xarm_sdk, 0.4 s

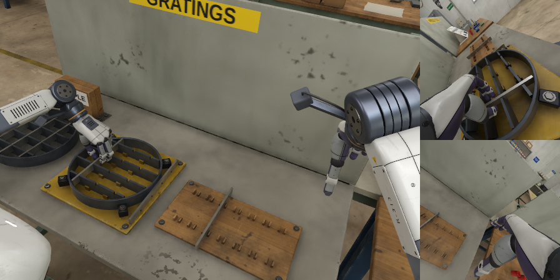R 556 -285 336, 0 0 -100, 100 0 0, 96, tips 15 -12 123, 21 106 124, 4 106 125, -13 107 122, -28 104 102. L 580 362 39, 1 -6 -100, -3 100 -6, 18, tips 15 -30 124, 23 -63 125, 7 -63 125, -10 -41 62, -22 -41 55. Camera 56 -243 734, 71 31 -63, 45 -89 7
right.set_servo_cartesian([556.2, -284.6, 336.0, -180.0, 0.0, 90.0])
right.set_gripper_position(850)
right.move_thumb(14.9, -12.0, 123.1)
right.move_index(21.1, 105.6, 124.2)
right.move_middle(3.9, 106.3, 125.3)
right.move_ring(-12.6, 106.7, 121.6)
right.move_little(-28.1, 104.4, 102.2)
left.set_servo_cartesian([579.6, 361.6, 39.4, -176.5, 0.6, -178.4])
left.set_gripper_position(161)
left.move_thumb(15.1, -30.2, 124.3)
left.move_index(23.3, -63.4, 125.4)
left.move_middle(6.8, -63.4, 125.2)
left.move_ring(-9.8, -40.7, 62.2)
left.move_little(-22.0, -40.5, 55.4)

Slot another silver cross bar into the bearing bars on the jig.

right.set_servo_cartesian([556.0, -284.6, 336.0, -179.9, 0.0, 90.0])
left.set_servo_cartesian([579.0, 324.7, 92.5, -176.5, 0.7, -178.6])
left.set_gripper_position(163)
left.move_thumb(15.1, -29.7, 124.4)
left.move_index(23.3, -63.7, 125.5)
left.move_middle(6.8, -63.9, 125.3)
left.move_ring(-9.8, -40.2, 65.5)
left.move_little(-21.1, -39.2, 59.3)
